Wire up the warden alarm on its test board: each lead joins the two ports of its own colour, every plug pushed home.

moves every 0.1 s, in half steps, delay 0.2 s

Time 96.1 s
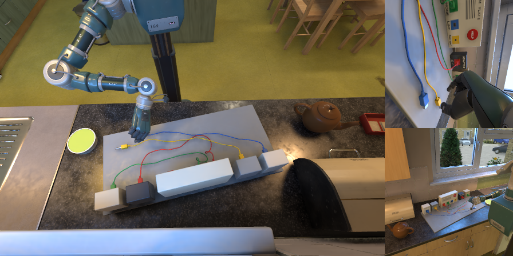C563 R429673330433571476534500406018t515524624i515570625m506543574r490540566l479539559e371624372

hold
R502500502
R502498502500500500500
hold
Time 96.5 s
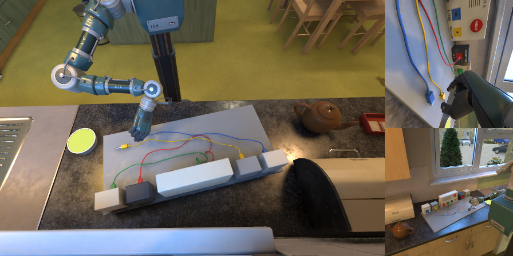C563 R429674332431570483524500403018t515524624i515570625m506543574r490540566l479539559e375627372

hold
R496502494
R489504483
R480508477
R474514474
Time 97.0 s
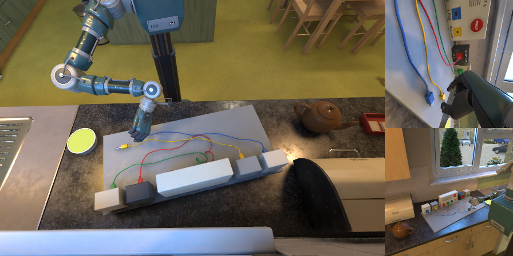C563 R428675331431570483524500403018t515524624i515570625m506543574r490540566l479539559e375627372

R470520476500502500500
R469524480
R475524486
R478522493t500502500i500497500e487496507
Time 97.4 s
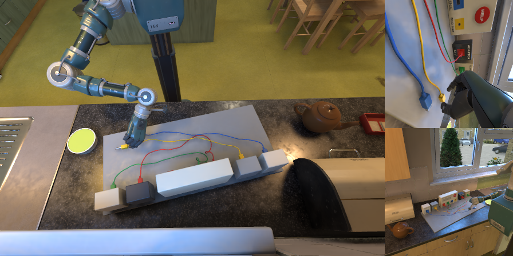C563 R422678325430570484523501403018t515524624i515570625m506543574r490540566l479539559e371626373

R488516497t500504500i500495500e492496503
R494510500i500495500
R498504502t500504500i500495500
Rt500503500i500495500
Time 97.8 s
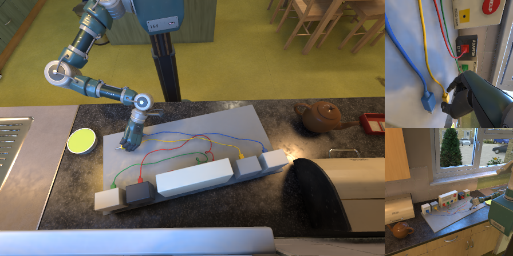C563 R418683323430570484523500403013t515527624i515567625m506543574r490540566l479539559e368626375

Rt500503500i501495500
Rt500503500i501494500
Rt500503500i501494500
Rt500499500i500498499
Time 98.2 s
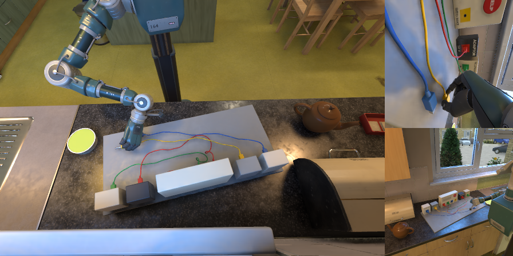C563 R418683323430570484523500403007t515530624i516561626m506543574r490540566l479539559e368626375

Rt500505499i500494498m500500499r500500499
R502494502500494500500t501511497i502489496m500500497r500500497l500500498
R504486502500486500500t501515495i502487495
R512474503500472500500m500500497r500500497l501500497
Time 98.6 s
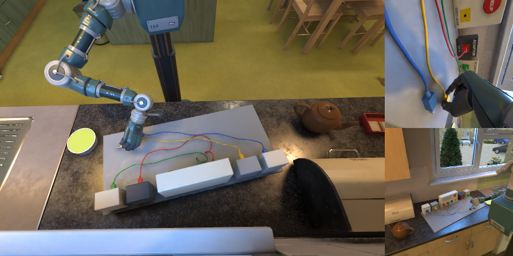C563 R418683323430570484523500403006t515530624i516559625m506543574r490540565l479539559e368626375

R520464503500460500500t501515496i502487496m500500497r500500497
R532456498498456500500t501514496i502487495m500500497l501501497
R547454493498454500500m500500497r500500497
R557462490500454500500i502486495m500500497l500500498e488470497
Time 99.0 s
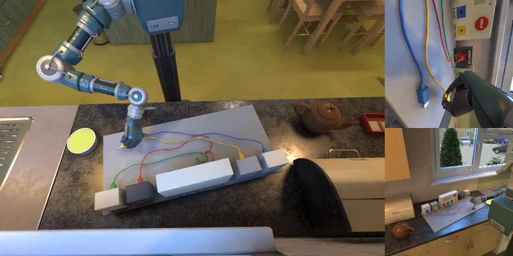C563 R421677322436570468545501411004t515532624i516559625m506544570r490540562l479539556e363622377

R563468488500454500500m500500497r500501497l500500498
R563476486500454498500
R565482484500454498500m500500497r500501498l500501498
R563486482500454500500
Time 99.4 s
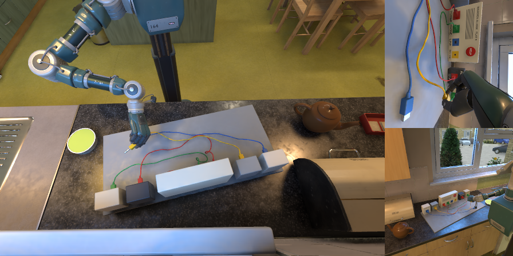C563 R434669318450569448572501431004t515532624i516559625m506544566r490541558l479540553e361616377

R565490482500454500500
R565494480500454498500m500501499r499501499l500501499
R566496478500454498500e511480485
R564498478500454498500e519476479
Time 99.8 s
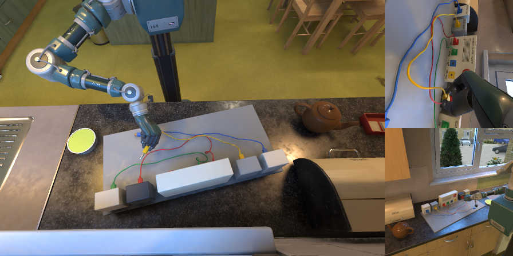C563 R450667313473570434593501463004t515532624i516559625m507544564r490541557l478541551e362613374

R562500476500454498500e526474476
R554502477500454498500e526468476
R544502477500454498500e528454474
R533502480500460498500e532442472
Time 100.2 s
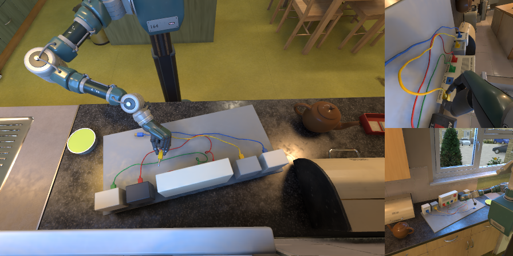C563 R462667308494570429600501493005t515532624i516559625m507545563r490542556l478541551e366609370

R525502484498468498500e536432472
R517502489500478500500e538436474
R508500495500486500500
R504498498
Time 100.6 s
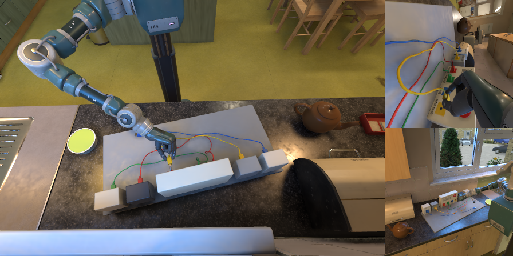C563 R470668303514570430598500520005t515532624i516559625m507545563r490542556l478541551e373598365

hold
hold
hold
hold
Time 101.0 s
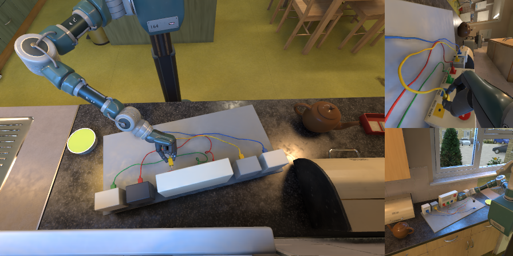C563 R470668302517570430597500524005t515532624i516559625m507545563r490542556l478541551e376592363

hold
hold
R504500506
hold
R502500504
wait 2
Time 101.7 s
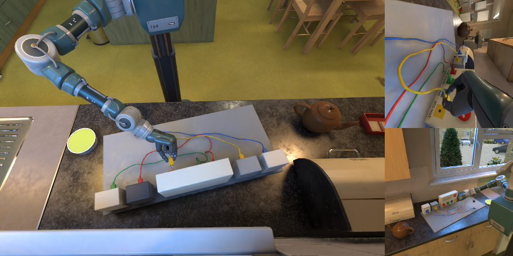C563 R471668303517570431597500524005t515532624i516559625m507545563r490542556l478541551e376592363

R498504502
R494512502
R488522501500500498500
R484526499
R486524497
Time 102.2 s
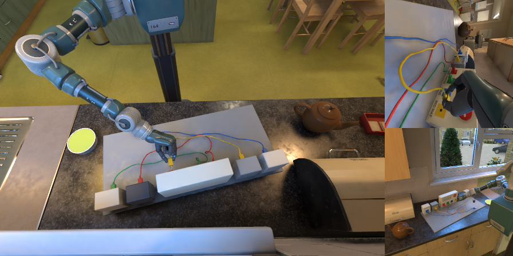C563 R470670302517570431597500524005t515532624i516559625m507545563r490542556l478541551e376593363

R492516495500502498500
R498510496
R500504496
hold
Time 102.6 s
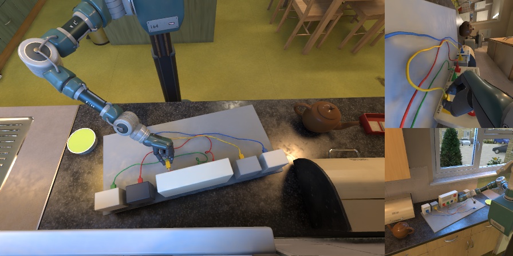C563 R467675301518570431597498524005t515532624i516559625m507545563r490542556l478541551e375596363

hold
hold
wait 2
R504500500
R504500496
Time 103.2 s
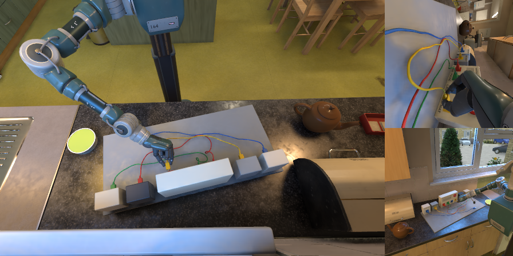C563 R467675300518570431597498523005t515532624i516559625m507545563r490542556l478541551e376596363

R504498494
R502498494
R502500494498500500500
R504500494
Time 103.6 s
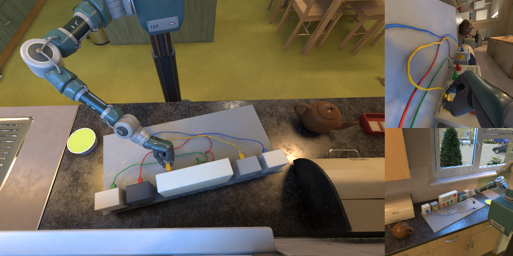C563 R467675298518570431597498523005t515532624i516559625m507545563r490542556l478541551e378595362

R505500492
R505498490
hold
hold
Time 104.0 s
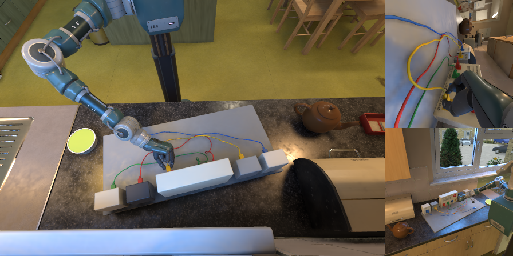C563 R467675296518569430597498523005t515532624i516559625m507545563r490542556l478541551e379595361

hold
hold
hold
R504498496t503524491i504477490m500500501r500501500l500500501
R505498488t505536483i507465481
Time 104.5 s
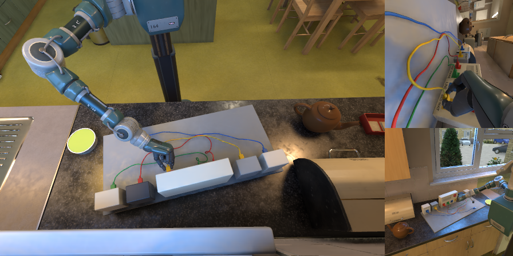C563 R468675296518569430597498523005t515532624i516559625m507545563r490542556l478541551e380594361

R505500486t505539480i507463478
R505500486500498502500t505538480i506462477m500500499l501500499
R503500486500496504500
R501498488498496504500
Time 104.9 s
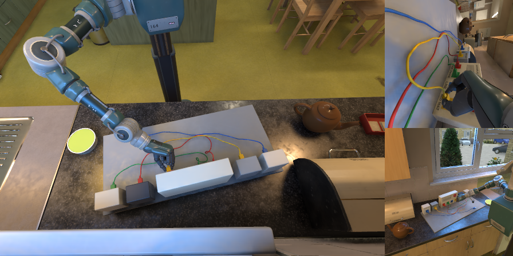C563 R468675295518569430597498524003t516533624i517558625m507545564r490543557l478542552e382593360

R499498486498496504500
R499500482498496506500
R499500480498496506500
R497500478498498506500
